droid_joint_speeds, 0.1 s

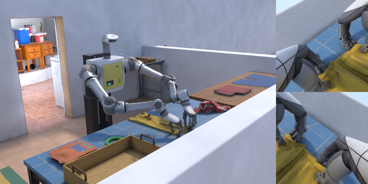R joints 57 21 -48 68 40 -56 39, 819 -40 19, 0 18 -98, 97 25 5, 22, tips 15 30 134, 25 69 136, 7 69 135, -11 69 131. L joints 63 32 -65 71 51 -47 45, 821 88 19, 0 -17 -99, -96 26 -5, 24, tips 15 -29 134, 25 -69 135, 6 -69 135, -11 -69 131. Torso joints 672. Base. Camera 1850 -1432 810, -68 68 -28, 71 70 -3

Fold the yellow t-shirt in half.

[-0.01, 0.00, 0.00, 0.01, 0.00, 0.00, 0.00, 0.86, 0.000, 0.000, 0.000, 0.000, -0.019, 0.000, 0.000, -0.015, 0.000, 0.000, -0.015, 0.000, -0.02, 0.01, 0.00, 0.05, -0.03, -0.01, 0.03, 0.84, 0.003, -0.015, 0.000, 0.000, 0.014, 0.000, 0.000, 0.015, 0.000, 0.000, 0.015, 0.000, 0.000, 0.000, 0.000, 0.00]
